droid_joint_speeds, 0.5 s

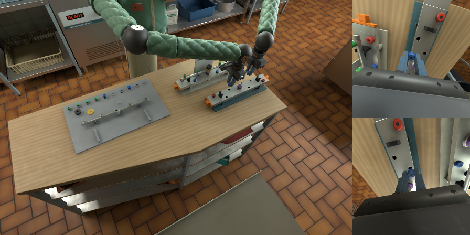R joints 96 -7 -101 75 99 -80 -19, 730 344 111, -1 -1 -100, -99 -15 1, 18. L joints 110 71 -115 110 94 -82 -44, 697 482 128, -1 -1 -100, 99 15 -1, 18. Torso joints 629. Base. Camera 1357 -245 938, -50 22 -84, 33 94 5

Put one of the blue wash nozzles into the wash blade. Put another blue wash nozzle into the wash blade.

[-0.01, -0.03, 0.00, -0.05, 0.00, -0.01, -0.02, 1.00, -0.07, 0.02, 0.01, -0.11, -0.03, 0.04, -0.13, 1.00, 0.000, 0.000, 0.000, 0.000]
